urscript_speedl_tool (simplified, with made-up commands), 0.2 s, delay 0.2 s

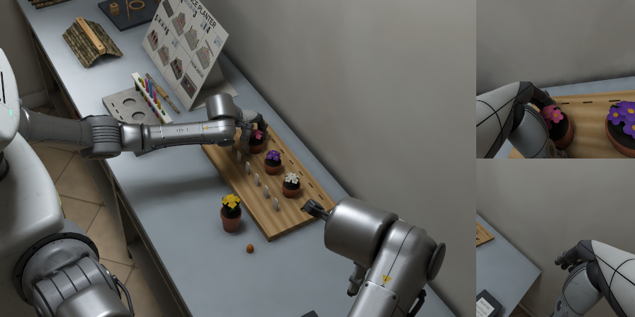R 245 812 520, 0 100 0, 79 0 61, 104, tips 9 -10 133, 25 112 135, 7 113 135, -11 113 131. L 79 1276 1253, 17 98 -11, -51 0 -86, 63, tips 12 -11 134, 26 -90 135, 7 -91 135, -11 -43 71. Base. Camera 1327, 2 73 68, 100 -2 0

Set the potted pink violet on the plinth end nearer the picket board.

right: speedl(in_tool([0.000, 0.000, 0.000, 0.00, 0.00, 0.00]), a=5)
right: rq_move(0)
right: set_thumb([0.000, 0.000, 0.000])
right: set_index([0.000, 0.000, 0.000])
right: set_middle([0.000, 0.000, 0.000])
right: set_ring([0.000, 0.000, 0.000])
left: speedl(in_tool([0.000, 0.000, 0.000, 0.00, 0.00, 0.00]), a=5)
left: rq_move(115)
left: set_thumb([0.004, -0.023, 0.000])
left: set_index([0.000, 0.016, 0.001])
left: set_middle([0.000, 0.021, 0.000])
left: set_ring([0.000, 0.000, 0.000])
set_base([0.000, 0.000, 0.00])
